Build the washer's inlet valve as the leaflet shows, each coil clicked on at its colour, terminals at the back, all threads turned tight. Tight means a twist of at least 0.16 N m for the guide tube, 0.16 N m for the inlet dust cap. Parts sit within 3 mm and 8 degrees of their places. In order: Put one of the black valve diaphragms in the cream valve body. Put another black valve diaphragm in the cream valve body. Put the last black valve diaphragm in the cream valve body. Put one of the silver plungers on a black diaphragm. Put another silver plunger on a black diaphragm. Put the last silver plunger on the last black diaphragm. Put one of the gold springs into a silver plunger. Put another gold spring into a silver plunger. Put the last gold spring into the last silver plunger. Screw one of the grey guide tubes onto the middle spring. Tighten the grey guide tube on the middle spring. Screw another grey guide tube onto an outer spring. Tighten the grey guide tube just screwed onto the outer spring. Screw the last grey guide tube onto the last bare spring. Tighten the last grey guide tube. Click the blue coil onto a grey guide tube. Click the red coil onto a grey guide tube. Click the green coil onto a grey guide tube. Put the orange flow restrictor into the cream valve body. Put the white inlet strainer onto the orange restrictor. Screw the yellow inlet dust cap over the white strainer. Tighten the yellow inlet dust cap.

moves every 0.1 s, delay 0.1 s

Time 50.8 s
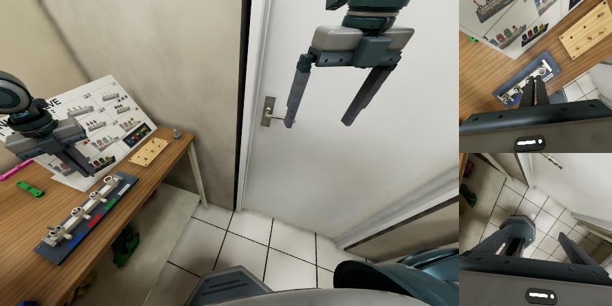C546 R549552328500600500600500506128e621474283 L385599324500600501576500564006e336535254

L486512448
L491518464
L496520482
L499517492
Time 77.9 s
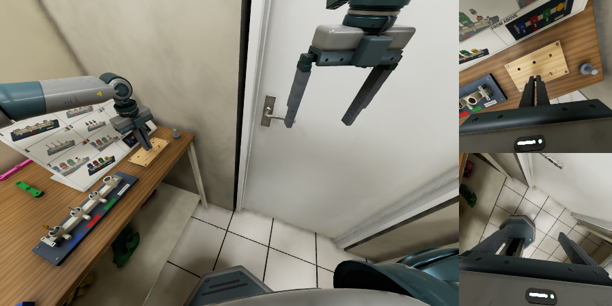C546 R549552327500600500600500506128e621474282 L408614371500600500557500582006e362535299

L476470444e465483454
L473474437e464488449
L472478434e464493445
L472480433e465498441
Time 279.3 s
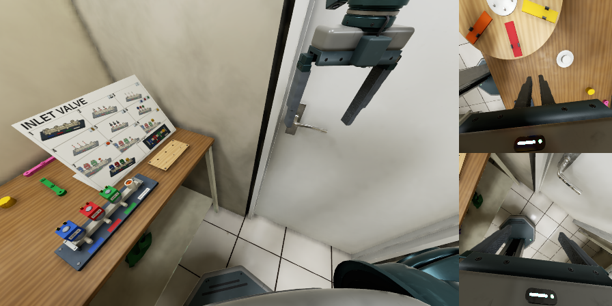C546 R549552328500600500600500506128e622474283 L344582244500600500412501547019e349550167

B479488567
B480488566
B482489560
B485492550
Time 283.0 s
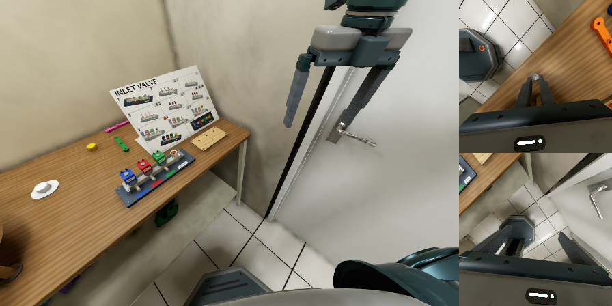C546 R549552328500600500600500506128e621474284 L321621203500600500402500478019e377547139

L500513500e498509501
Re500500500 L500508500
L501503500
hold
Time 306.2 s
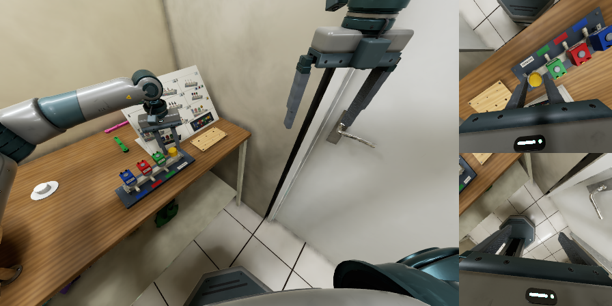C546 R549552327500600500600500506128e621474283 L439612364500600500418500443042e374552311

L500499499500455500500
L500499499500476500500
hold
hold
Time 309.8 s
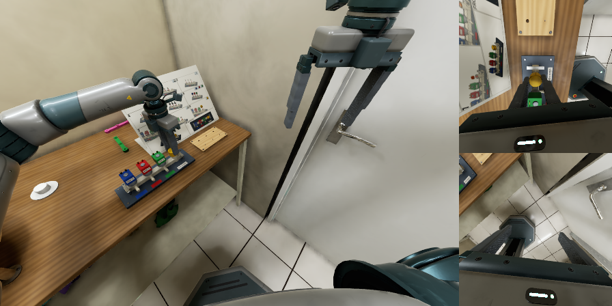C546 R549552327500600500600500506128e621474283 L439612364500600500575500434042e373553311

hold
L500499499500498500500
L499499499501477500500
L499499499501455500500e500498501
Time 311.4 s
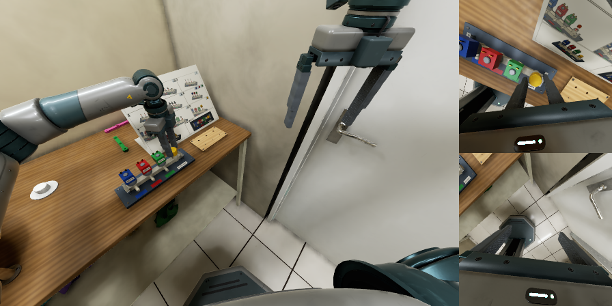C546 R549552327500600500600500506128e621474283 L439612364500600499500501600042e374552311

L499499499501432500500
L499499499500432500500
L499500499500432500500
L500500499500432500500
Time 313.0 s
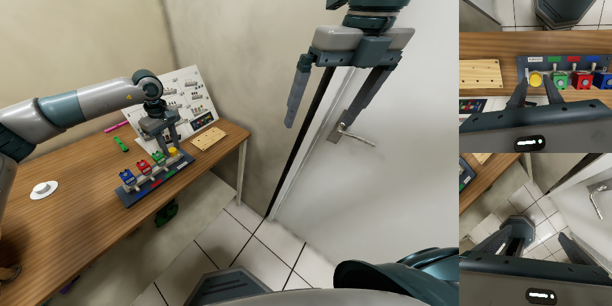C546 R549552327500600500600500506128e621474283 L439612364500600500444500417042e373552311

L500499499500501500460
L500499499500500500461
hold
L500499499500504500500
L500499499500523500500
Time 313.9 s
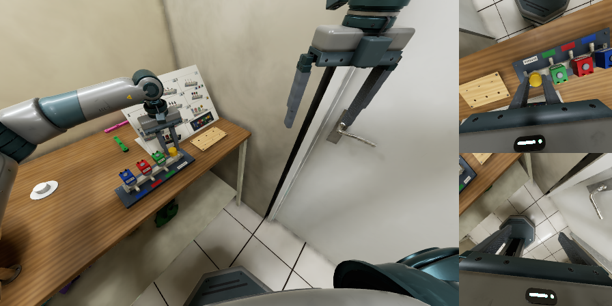C546 R549552327500600500600500506128e621474283 L439612364500600500415500447033e374552311

L500499499500568500500
L500499499500568500500
L500499499500568500500
L500499499500568500500
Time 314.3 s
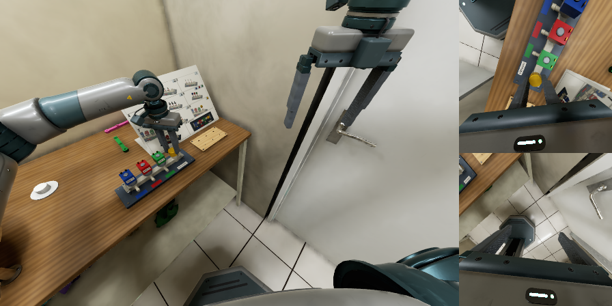C546 R549552327500600500600500506128e621474283 L439612364500600500407500536033e373552311

L500499499500568500500
L500499499500568500500
L500499499500568500500
L500499499500568500500
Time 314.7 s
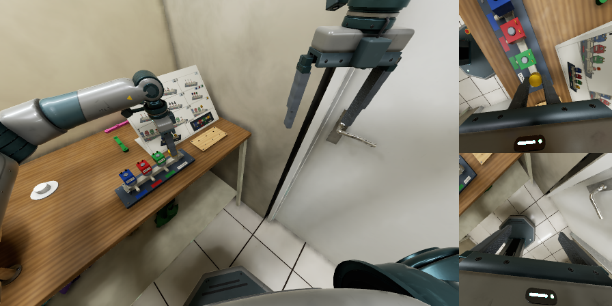C546 R549552327500600500600500506128e621474283 L439613364500600500462500593033e373552311

L500499499500568500500
L500499499500568500500e500499501
L500499499500568500500
L500499499500568500500
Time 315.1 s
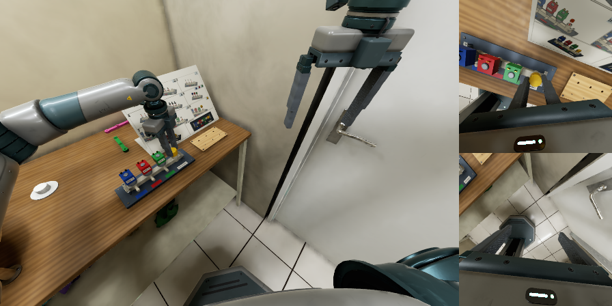C546 R549552327500600500600500506128e621474283 L439612364500600500542500591033e373552311

L500499499500568500500
L500499499500568500500
L500499499500568500500
L500499499500568500500
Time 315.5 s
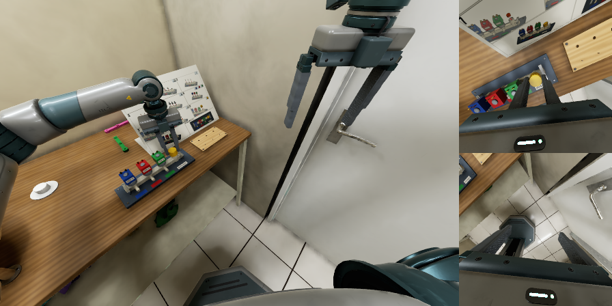C546 R549552327500600500600500506128e621474283 L439612364500600500595500532033e373553311

L500499499500568500500
L500499499500568500500
L500499499500564500510e501498502
L500499499500545500509
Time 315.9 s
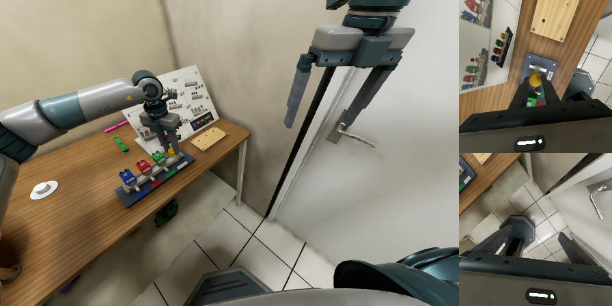C546 R549552327500600500600500506128e621474283 L439612364500600500592500462033e373553311

hold
hold
L499499499500498500500
L499499499500479500500
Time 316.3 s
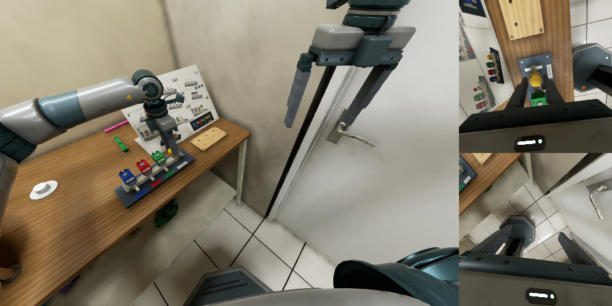C546 R549552327500600500600500506128e621474283 L439612364500600500571500429042e373552311

L499499499500458500500
L500499499500443500500
L500499499500437500500
L500499499500436500500
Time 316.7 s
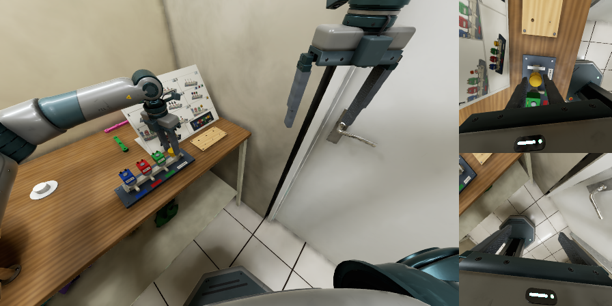C546 R549552327500600500600500506128e621474283 L439612364500600500596500471042e373552311

L500499499500436500500
L500499498500436500500
L500499498500436500500e500499501
L500499499500436500500
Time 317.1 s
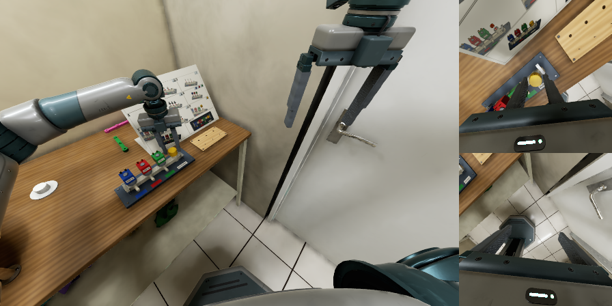C546 R549552327500600500600500506128e621474283 L439612364500600500589500546042e373552311

L500499499500436500500
L500499499500436500500
L500499499500435500500
L499499499500435500500
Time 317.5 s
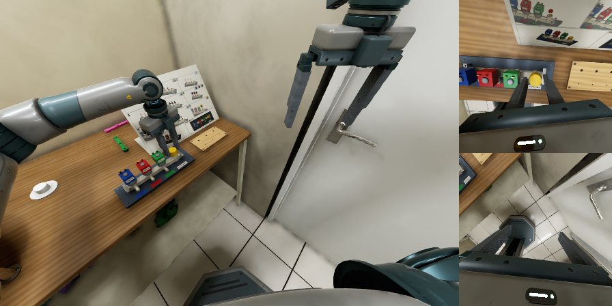C546 R549552327500600500600500506128e621474283 L439612364500600500541500591042e373552311

L499499499500436500500e501499501
L500499499500436500500
L500499499500436500500
L500500499500436500500
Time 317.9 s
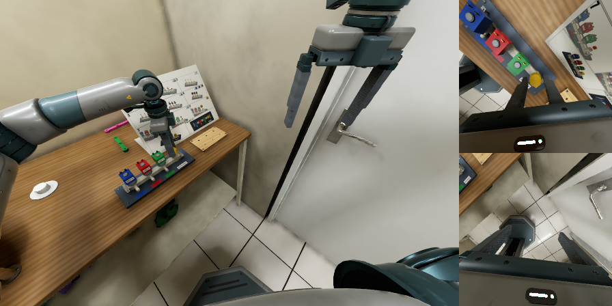C546 R549552327500600500600500506128e621474283 L439612364500600500456500590042e373552311

L500500499500436500500
L499499499500436500500e501498501
L499499499500435500500
L500499499501435501500
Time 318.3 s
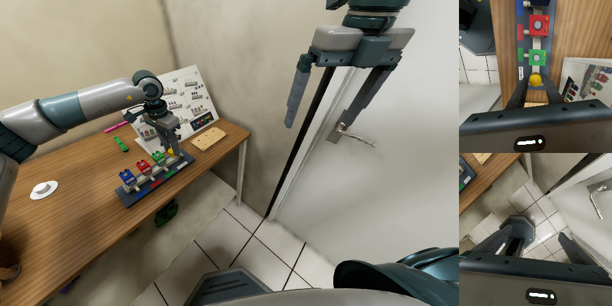C546 R549552327500600500600500506128e621474283 L439613364500600499410501543042e373552311

L500499499500436501500
L500499499500436500500
L500499499500436500500
Re499501502 L500499498500436500500e500498500
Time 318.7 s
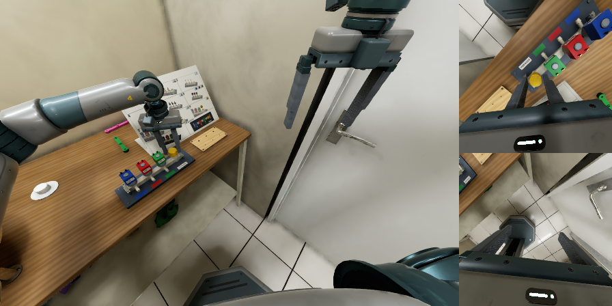C546 R549552327500600500600500506128e621474283 L439613364500600500409500458042e373552311

L500499498500439500500
L500499499500457500500
hold
L499499499500493500500
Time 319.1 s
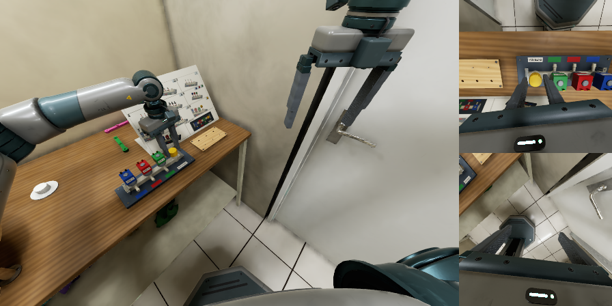C546 R549552327500600500600500506128e621474283 L439613364500600500449500414042e373551311

L499499499
hold
L500499499501500500460
L500499499501500500460
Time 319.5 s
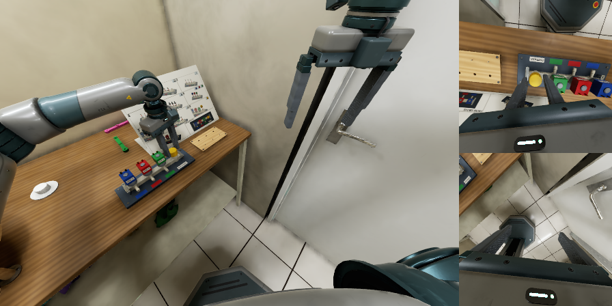C546 R549552327500600500600500506128e621474283 L439613364500600500455500411042e373551311

L500499499500500500467
hold
L500499499500504500500
L500499499501522500500
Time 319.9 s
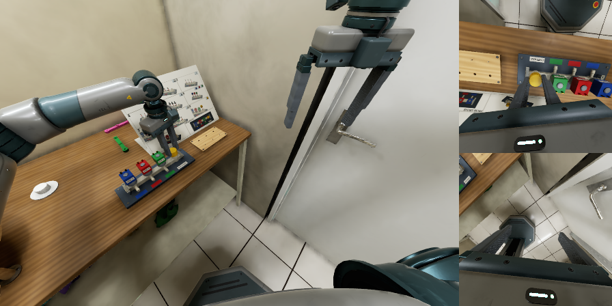C546 R549552327500600500600500506128e621474283 L439613364500600500454500411033e373551311

L500499499500543500500
L500499499500558500500
L500499499500564500500
L500499499500566500500
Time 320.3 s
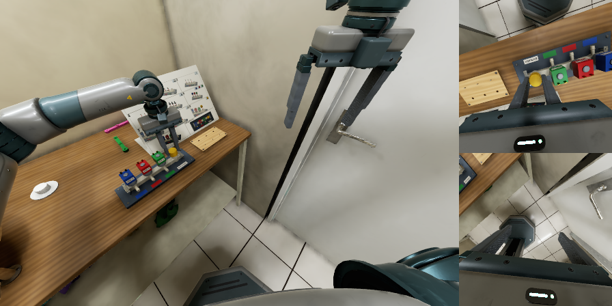C546 R549552327500600500600500506128e621474283 L439613364500600500417500444033e373552311

L500499499500566500500
L500499499500566500500
L500499499500566500500
L500499499500566500500
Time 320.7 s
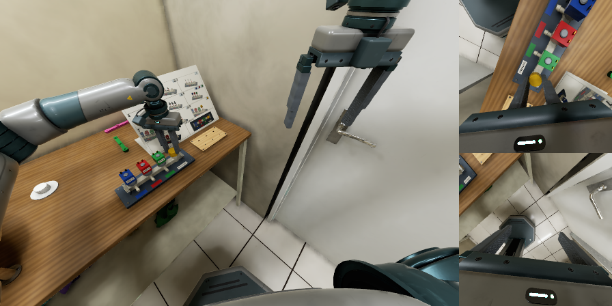C546 R549552327500600500600500506128e621474283 L439613364500600500404500529033e374552311

L500499499500566500500e500499501
L500499499500566500500
L500499499500566500500
L500499499500566500500
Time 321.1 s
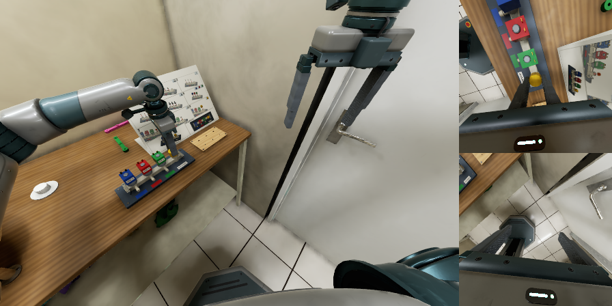C546 R549552327500600500600500506128e621474283 L439613364500600500445500584033e373552311

L500499499500565500500
L500499499500565500500
L500499499500566500500
L500499499500566500500
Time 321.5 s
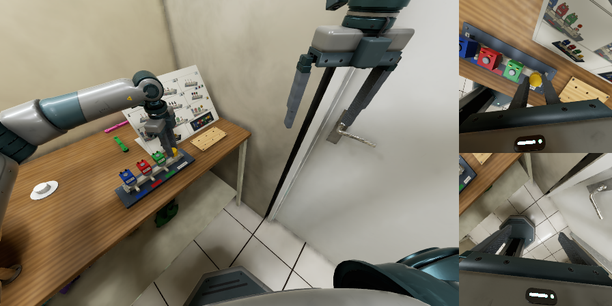C546 R549552327500600500600500506128e621474283 L439613364500600500530500595033e373553311

L500499499500566500500
L500499499500566500500
L500499499500566500500e501498502
L500499499500566500500
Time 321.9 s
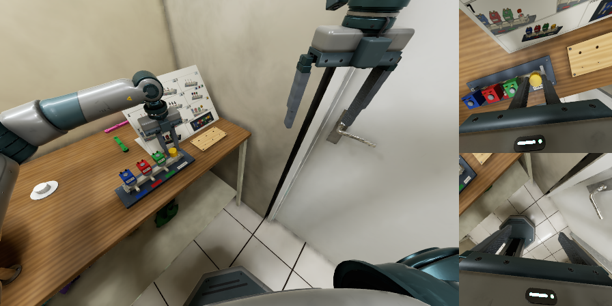C546 R549552327500600500600500506128e621474283 L439613364500600500589500546033e373553311

L500499499500566500500
L500499499500567500500
L500499499500564500500
L500499499500545500500
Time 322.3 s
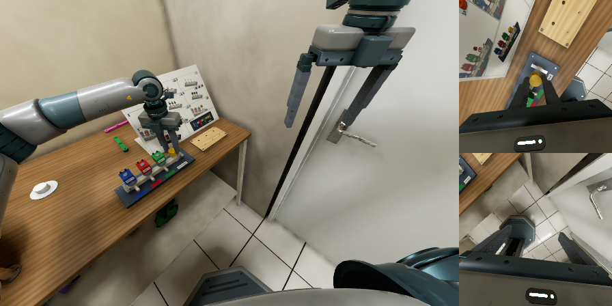C546 R549552327500600500600500506128e621474283 L439612364500600500598500479033e373552311

L500499499500525500500
hold
hold
hold
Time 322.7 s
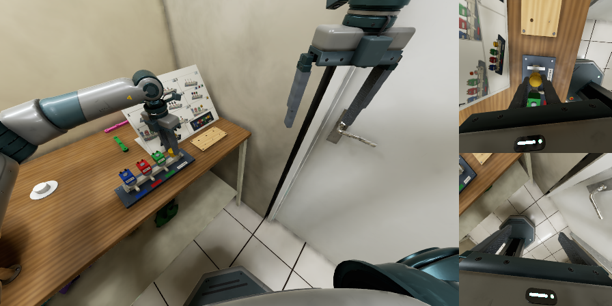C546 R549552327500600500600500506128e621474283 L439612364500600500588500452033e373552311

L500499498500501500510
L500499498500501500509
hold
L499499499
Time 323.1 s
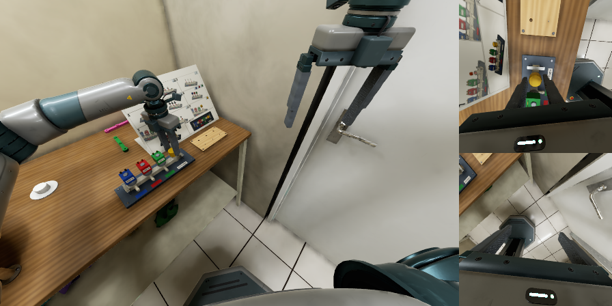C546 R549552327500600500600500506128e621474283 L439612364500600500587500451042e373552311

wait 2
L500493499
L500486498
L503474494501501500500
L507465486501501500538
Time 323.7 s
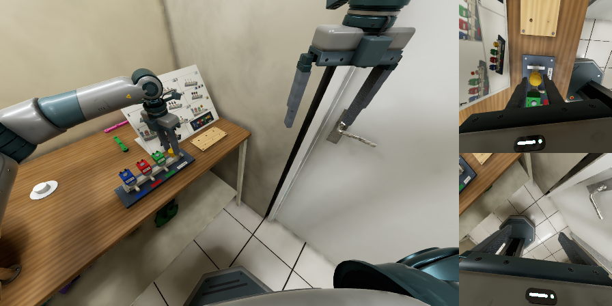C546 R549552327500600500600500506128e621474283 L439610364500600499587500451042e373550311

L514457472500502500500
L520454457e499472497
L525455446
L526457440500499500500
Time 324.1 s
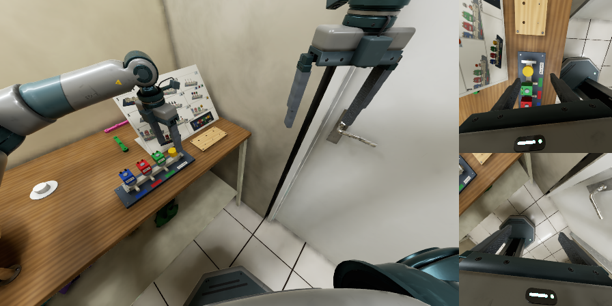C546 R549552327500600500600500506128e621474283 L445595354500600500586500450080e373541310

L524463441e503471497
L521468447e505462495
L516477460499499500500e504466495
L511484472
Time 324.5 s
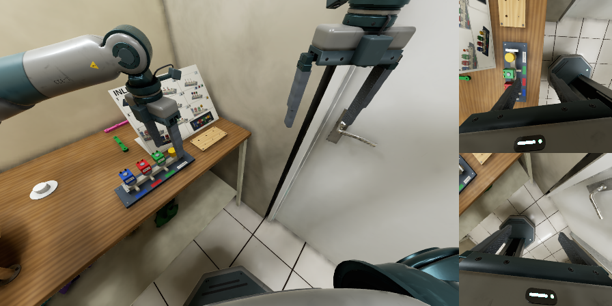C546 R549551328500600500600500506128e621474283 L453583335500600501587501450080e374529308

L506491485
L502496493
hold
hold
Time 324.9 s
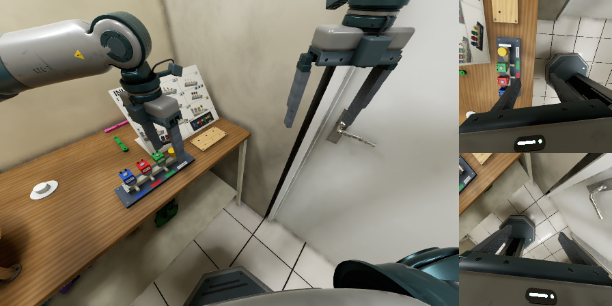C546 R549552328500600500600500506128e621474283 L455580330500600501587500451080e374527308

hold
hold
hold
hold
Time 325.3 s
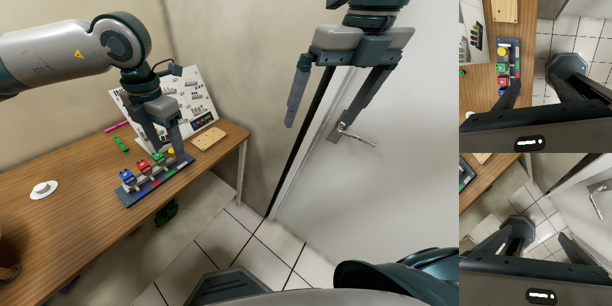C546 R549552328500600500600500506128e621474283 L455580330500600500587500451080e374527308

hold
hold
hold
hold
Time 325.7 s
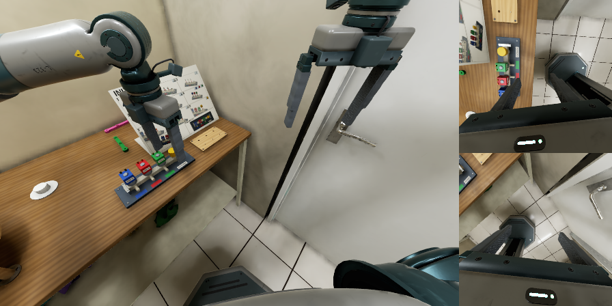C546 R549552328500600500600500506128e621474283 L455580330500600500587500451080e374527308

done
